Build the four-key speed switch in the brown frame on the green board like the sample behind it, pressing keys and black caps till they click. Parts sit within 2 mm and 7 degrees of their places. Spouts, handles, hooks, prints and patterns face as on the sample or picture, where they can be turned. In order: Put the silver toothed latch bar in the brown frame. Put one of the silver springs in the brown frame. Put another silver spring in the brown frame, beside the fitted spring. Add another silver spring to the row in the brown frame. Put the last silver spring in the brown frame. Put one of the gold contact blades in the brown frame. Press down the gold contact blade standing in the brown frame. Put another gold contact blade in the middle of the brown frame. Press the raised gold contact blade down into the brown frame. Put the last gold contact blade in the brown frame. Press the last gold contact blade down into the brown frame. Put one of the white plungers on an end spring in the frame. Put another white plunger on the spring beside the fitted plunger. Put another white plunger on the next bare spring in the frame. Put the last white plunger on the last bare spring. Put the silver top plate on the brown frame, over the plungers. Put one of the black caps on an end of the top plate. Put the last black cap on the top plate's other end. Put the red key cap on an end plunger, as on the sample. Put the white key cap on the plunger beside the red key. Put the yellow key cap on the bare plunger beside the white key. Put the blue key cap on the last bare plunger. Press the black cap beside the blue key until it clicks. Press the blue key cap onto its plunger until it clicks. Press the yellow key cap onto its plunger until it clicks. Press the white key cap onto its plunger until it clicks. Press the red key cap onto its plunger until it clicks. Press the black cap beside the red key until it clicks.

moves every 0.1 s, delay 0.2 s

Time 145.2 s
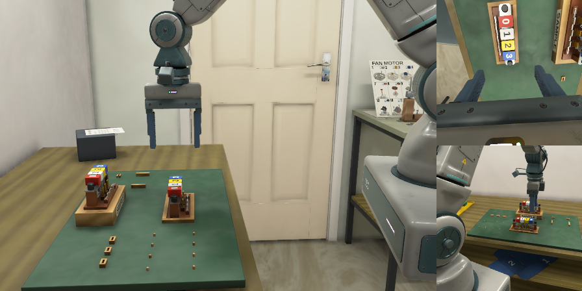C514 R477557462501600500400501494080e545445448

hold
hold
hold
hold
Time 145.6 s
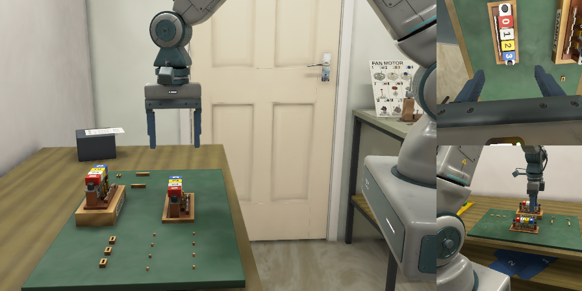C514 R477557462501600500400501494080e545445448

done
